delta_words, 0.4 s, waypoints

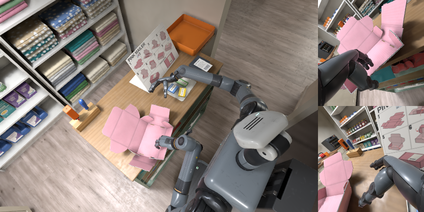R -67 1000 633, -39 48 -79, -85 15 51, 96, tips 17 -13 122, 29 102 125, 6 107 124, -18 107 121. L -22 1065 303, -8 99 -7, 91 5 -40, 46, tips 16 -15 124, 26 -78 124, 6 -78 125, -15 -78 121. Base. Camera 1970, -5 88 47, 100 6 0

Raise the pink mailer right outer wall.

R right 0t500500500i500504498m500500500r500500500 L left 5 down 8 away 1 tipaway 1 tipleft 2 close 13t500493500i500506500m500509500r500507500 B500500500
